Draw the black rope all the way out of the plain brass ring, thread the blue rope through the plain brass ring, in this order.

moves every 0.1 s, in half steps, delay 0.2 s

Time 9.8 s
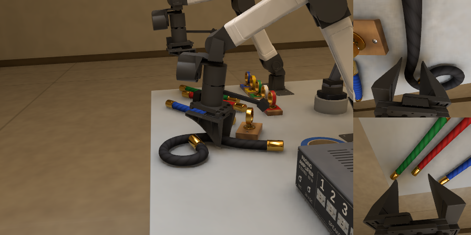C519 R511564583499600499513499401075 L524592460493600505444501417048

L499482496
L498454501498502501500
L499422515
L501404530498504501500
L504406550500506500500
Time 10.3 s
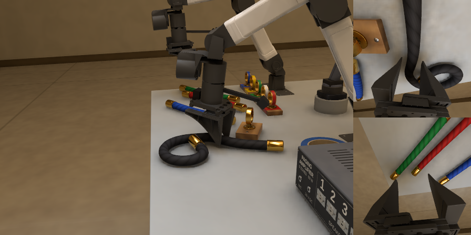C519 R511564583499600499513499401075 L523589460493600505444501417048

L506418564500508500497
L506444583498510501500
L508470598497512499500
L510490610497514497500
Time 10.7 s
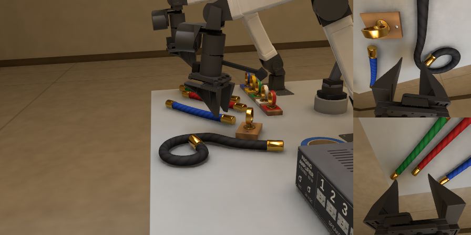C519 R511564583499600499513499401075 L524572469493600506441500419045

L510502614499516496500
L507518613499512498500
L507532607497508499497
L506538588497504499500
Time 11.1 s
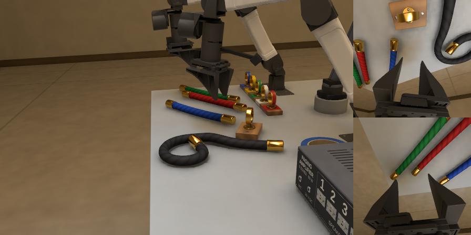C519 R511564583499600499513499401075 L525568488494600505433500425045

L504538565
L502526538500500500500
hold
hold
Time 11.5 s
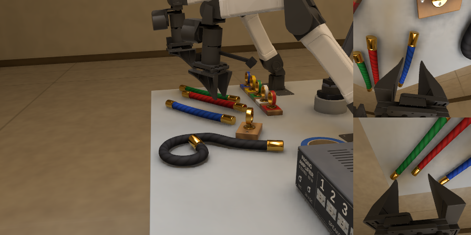C519 R511564583499600499513499401075 L526574505496600505430500428042

L498504501
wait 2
L493524505497500499500
L488544509495500498500
L486562508494500496500
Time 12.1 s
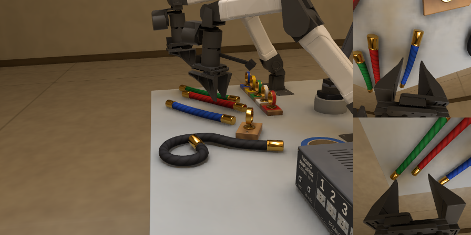C519 R511564583499600499513499401075 L526575507495600505430500429042

L490566506494500496500
L493564505496500495500
L498554501496500495500
L500536500497500497500
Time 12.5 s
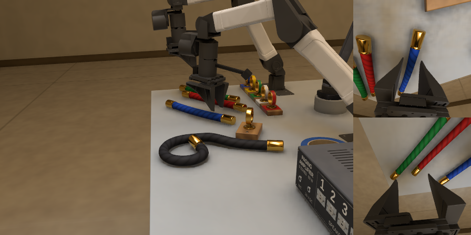C519 R511564583499600499513499401075 L525585508498600502430500429042

L500522500497500499460
L498512501498500501460
L500508500500500500460
hold
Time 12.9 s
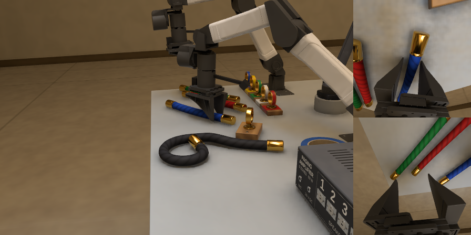C519 R511564583499600499513499401075 L524592509500600500429500429040

hold
hold
hold
L502480499
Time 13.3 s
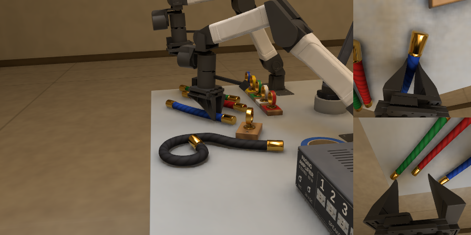C519 R511564583499600499513499401075 L524592508500600500430500429022

L504456494500498500500
L502444478500488500500
L499446458500478500500
L491462439499466498500
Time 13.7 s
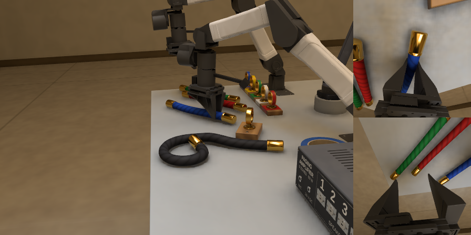C519 R511564583499600499513499401075 L524589508500600500430500429022

L487476428499460498500
L487486421499458498500
L490488424500460500500
L505490440500470500500
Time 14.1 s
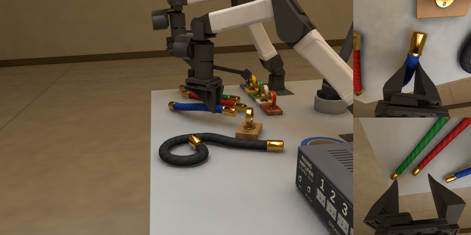C519 R511564583499600499513499401075 L523583499500600500444500417022

L517492461500482500500
L520494479
hold
hold
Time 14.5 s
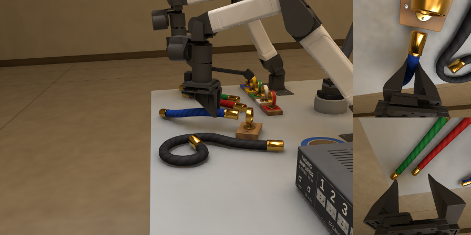C519 R511564583499600499513499401075 L523582487500600500460500408022

hold
hold
hold
L508502493
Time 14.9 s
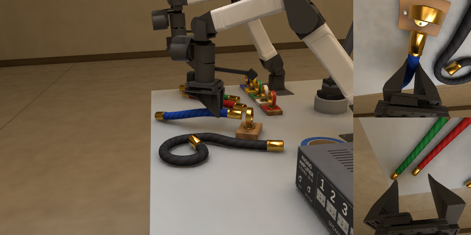C519 R511564583499600499513499401075 L524581486501600500461500408022

L520506486
L531506481
L538502481
L544500481
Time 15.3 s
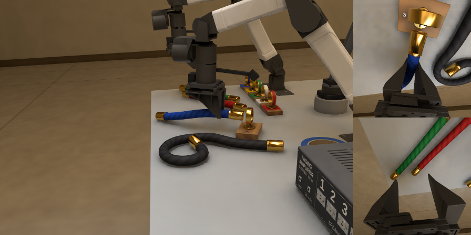C519 R511564583499600499513499401075 L525582485500600500461500408022

L546498480
L546498480
L543498483
L530496488
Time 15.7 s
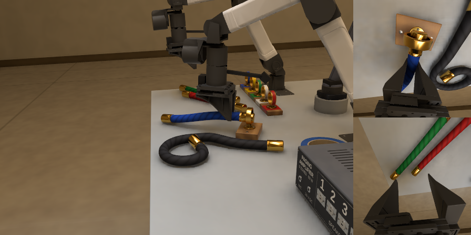C519 R511564583499600499513499401075 L533583481500600500462500408022

L515496494
hold
hold
hold
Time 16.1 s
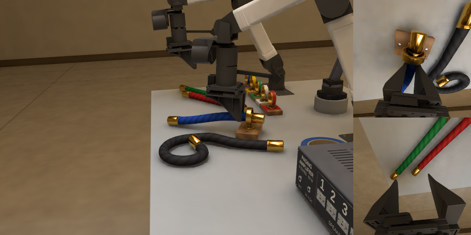C519 R511564583499600499513499401075 L538583479500600500461500408022

L500498500500500500528
hold
hold
hold
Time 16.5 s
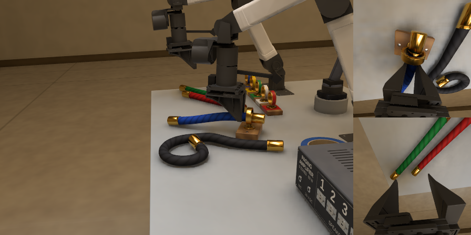C519 R511564583499600499513499401075 L538583479501600500461500408030

hold
L488502507
L470508516
L445516525
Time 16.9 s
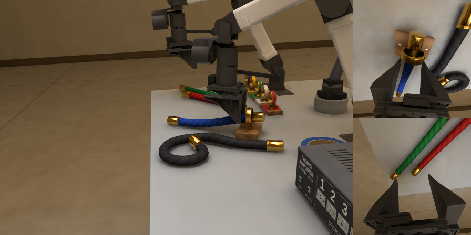C519 R511564583499600499513499401075 L538583479501600500461500408050

L428524534500500500500
L418528538500502500500
L416532539500504500500
L426528535
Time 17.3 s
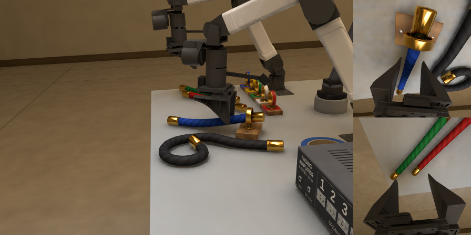C519 R511564583499600499513499401075 L529585484500600500461500408050

L440526528500504500500
L462518517
L481510507500504500500
hold
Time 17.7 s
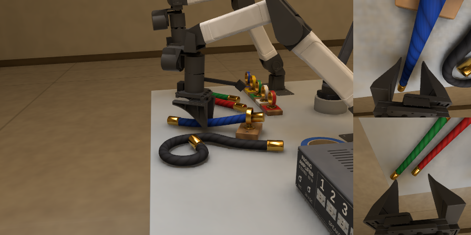C519 R511564583499600499513499401075 L515590490500600500460500408050

hold
L500502500500500500460
L500502500500500500460
L501502502499502498460
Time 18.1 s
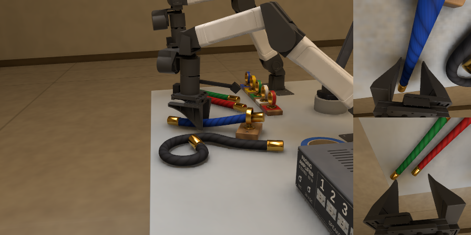C519 R511564583499600499513499401075 L513591491500600500459500409050

L501502502499502498490
L500502500500500500490
L515496494501500502490
L537490484501498502490
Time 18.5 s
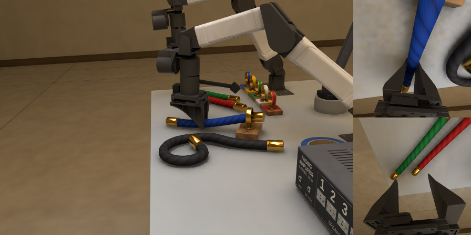C519 R511564583499600499513499401075 L513591491500600500459500409023

L558480473501496502500
L578476468500494500500
L583476466
L581480466499496498500
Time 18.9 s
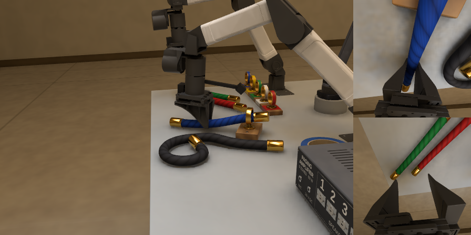C519 R511564583499600499513499401075 L517590489497600501459500409023

L575482471500498500500
L569484473
L553490477
L534496487
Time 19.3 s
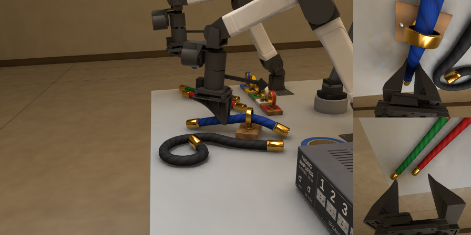C519 R511564583499600499513499401075 L530586484494600503461500408023

hold
L515500494
hold
hold
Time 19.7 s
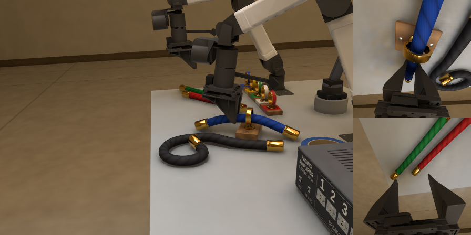C519 R511564583499600499513499401075 L535585482493600503461500408023

hold
L515500494498500494533
hold
hold
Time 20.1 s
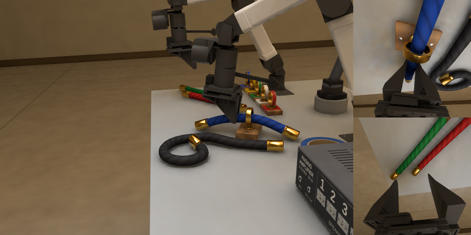C519 R511564583499600499513499401075 L535585482493600503461500408023

L509498496
L504488499
L498462501
L489432498501500502509
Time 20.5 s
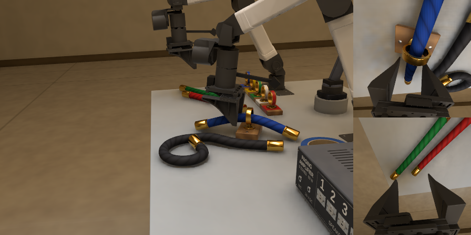C519 R511564583499600499513499401075 L536585481495600502461500408056

L479406489
L472398479501500504520
L471408468501500504500
L476434471501500504500
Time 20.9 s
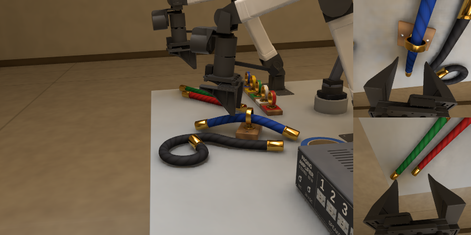C519 R511564583499600499513499401075 L534575480495600502462500408065

L486464482
hold
hold
hold
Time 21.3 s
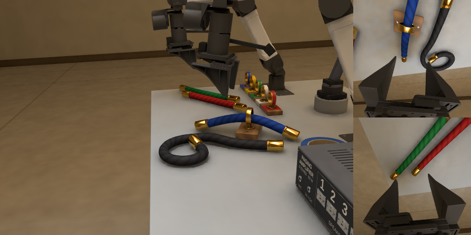C519 R511564583499600499513499401075 L529561476492600503462500407075

hold
hold
hold
hold
